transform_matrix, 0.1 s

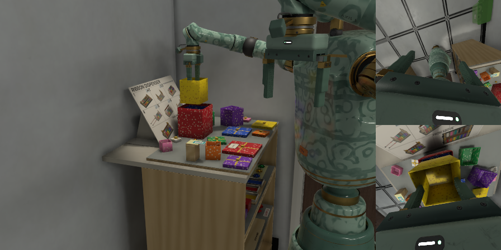R 458 -512 279, 0 0 -100, -54 -84 -1, 75. L 379 378 368, 1 0 -100, 50 -86 0, 110. Base. Camera 664 1003 502, -11 -95 -28, -99 12 -3
right matrix: 0.842 -0.539 0.004 0.458 -0.539 -0.842 0.004 -0.512 0.001 -0.005 -1.000 0.279; gripper: 0.075
left matrix: 0.864 0.503 0.006 0.379 0.503 -0.864 0.004 0.378 0.007 0.000 -1.000 0.368; gripper: 0.110
base: 0.000 0.000 0.000

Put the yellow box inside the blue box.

right matrix: 0.845 -0.534 0.010 0.459 -0.534 -0.845 -0.004 -0.512 0.011 -0.002 -1.000 0.273; gripper: 0.079
left matrix: 0.864 0.503 0.006 0.379 0.503 -0.864 0.004 0.379 0.007 -0.001 -1.000 0.368
